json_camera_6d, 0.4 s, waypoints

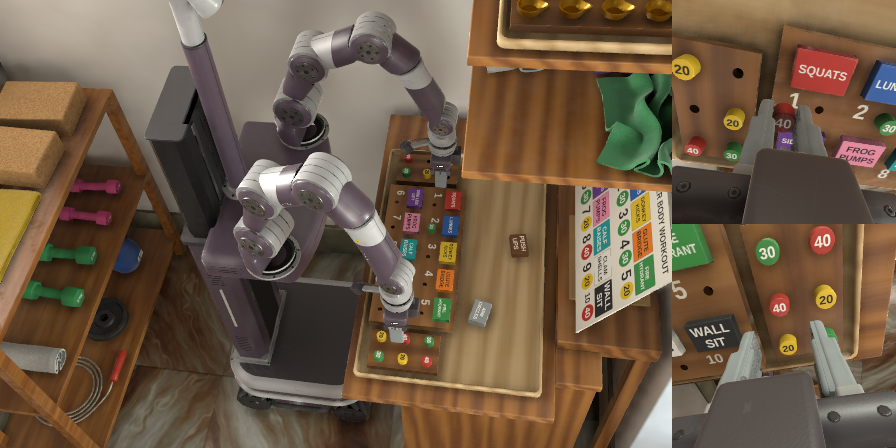R 141 231 1753, 9 57 81, -17 82 -55, 47. L 270 -116 1998, 9 58 81, -17 81 -56, 20. Base. Camera 2443, -10 -58 -81
{"right": {"position": [0.141, 0.231, 1.753], "rotation": [0.981, 0.087, -0.174, -0.170, 0.816, -0.553], "gripper": 0.047}, "left": {"position": [0.270, -0.116, 1.998], "rotation": [0.981, 0.085, -0.172, -0.168, 0.814, -0.557], "gripper": 0.020}, "base": [0.000, 0.000, 0.000]}

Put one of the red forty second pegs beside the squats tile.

{"right": {"position": [0.141, 0.231, 1.753], "rotation": [0.981, 0.086, -0.175, -0.170, 0.816, -0.553], "gripper": 0.047}, "left": {"position": [0.253, -0.070, 1.990], "rotation": [0.981, 0.087, -0.171, -0.169, 0.809, -0.563], "gripper": 0.000}, "base": [0.000, 0.000, 0.000]}
